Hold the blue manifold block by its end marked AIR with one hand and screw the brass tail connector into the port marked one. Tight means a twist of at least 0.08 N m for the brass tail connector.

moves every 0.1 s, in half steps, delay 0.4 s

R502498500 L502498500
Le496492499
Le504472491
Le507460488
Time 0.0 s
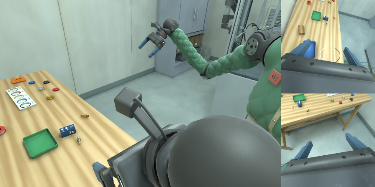C530 R504579511430566474450480585110e627629560 L492565308458563566581493558110e607586205

L504496499e506462490
Le506464490
Le502468493
Le504472493
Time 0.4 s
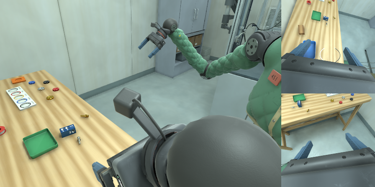C530 R503579511430566474450480585110e627629560 L492565308458563566581493558110e608583204

R502496501 Le504468493
Le501468496
Le501472496
Le498474499
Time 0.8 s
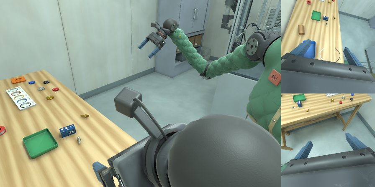C530 R503579511430566474450480585110e627629560 L492565308458563566581493558110e610574201

Le498476499
Le500476498
Le500476498
Le498474499
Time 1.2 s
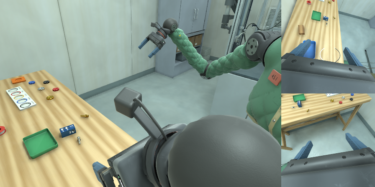C530 R504579511430566474450480585110e627629560 L492565308458563566581493558110e612566199

Le498478499
Le494480501
Re498496500 Le496478501
Le498476499
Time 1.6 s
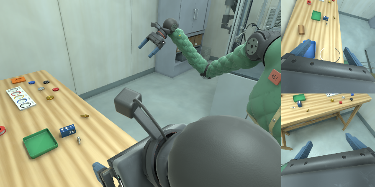C530 R504579511430566474450480585110e627628560 L492565308458563566581493558110e614560198

Le496480499
Re496496501 Le494480501
Le495478503
Re496498501 Le496480501
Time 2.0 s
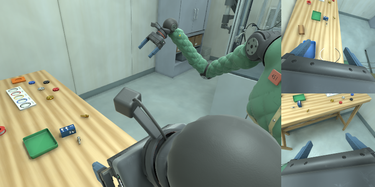C530 R504579511430566474450480585110e627628560 L492565308458563566581493558110e615554198

Le493480504
Le496482501
Le493480504
Le493478504
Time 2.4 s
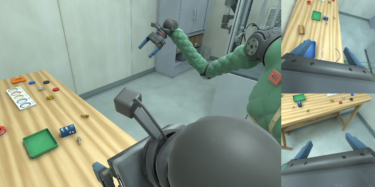C530 R504579511430566474450480585110e627629560 L492565308458563566581493558110e616549198

Le493480504
hold
hold
R487504483500504494496 L492500517500492502500
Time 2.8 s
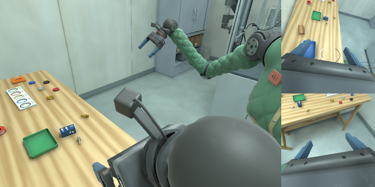C530 R504579511430566474450480585110e627629560 L492565308458563566581493558110e617545198

R471510466501506487490 L482502533499484502493
R458516457502508483500 L472506544499478502500
R454518450501510479500 L470506551499474502500
R456516449501512479493e426424525 L470504553499474504496
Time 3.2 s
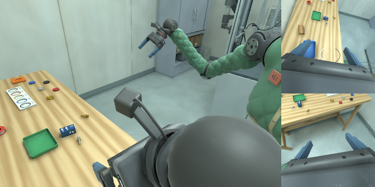C530 R503579511430567474451481585110e627629560 L492565308457563565580493559110e617542198

R462514456502510483500e436414524 L475504548499478504500
R465512459502508483500e435438510 L480502542501480504500
R467512461502508483493e416492476 L479502540501478504495
R459514453501510481500e392530447 L472506546499476502500e430482532
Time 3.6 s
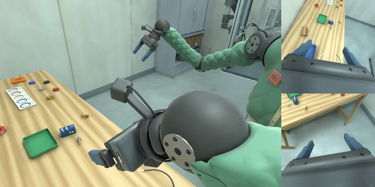C530 R493583501438576480454487588093e616616566 L485567318446563556569495572099e609540200

R453518446501512479494e384534432 L468508551499474502497e421484540
R451518444501512479500e389518435 L466508554499474504500e416490544
R453516444503510479500e401490451 L470510555499472504500e413498547
R461510450503510481500e419468467 L477508547501476504500e425502548
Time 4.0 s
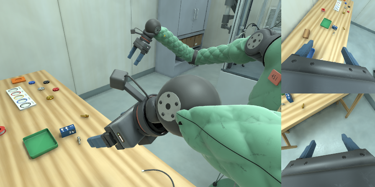C530 R485587492448584485459491591086e601605568 L480568328436561546557497582094e598536205

R475504465501508487500e446466481 L485506533501482504500e443502537
R488502478500504494500e468480489 L494502518
R498498492500500498497 L500498506500496502497
L502496500500498500500
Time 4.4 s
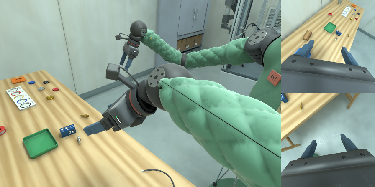C530 R473592480462592491466496594080e578607556 L472571340427560532539499592091e580533214

R502496500
hold
hold
hold
